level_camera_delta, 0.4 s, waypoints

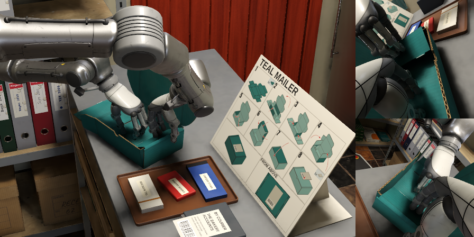R -39 928 1315, 8 100 -5, -73 9 68, 44, tips 14 20 134, 25 80 135, 7 81 135, -11 82 131. L -147 985 1413, 6 100 5, -87 2 49, 28, tips 15 -29 134, 25 -73 136, 6 -73 135, -11 -73 131. Base. Camera 1864, 0 55 83, 100 0 0

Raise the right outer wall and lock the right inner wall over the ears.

R503476470510509513501t500502500i500501500m500500500r500500500 L499511500499501499499t500500500i500500499m500499500 B500500500
